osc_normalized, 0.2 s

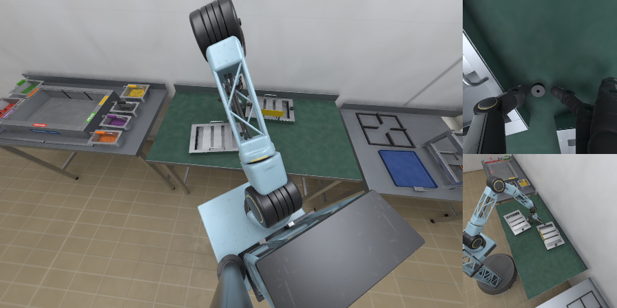R 695 -180 25, -1 2 -100, 66 -75 -2, 40, tips 0 -31 176, 30 119 162, 0 32 178, -30 123 159. Base. Camera 1 173 837, 46 -23 -86, -44 -90 0

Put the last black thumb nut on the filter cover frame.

[0.000, 0.000, 0.000, 0.000, 0.000, 0.000, 0.37, 0.000, -0.007, -0.003, 0.000, 0.000, 0.000, 0.000, 0.000, 0.000, 0.000, 0.000, 0.000, 0.000, 0.000, 0.000]
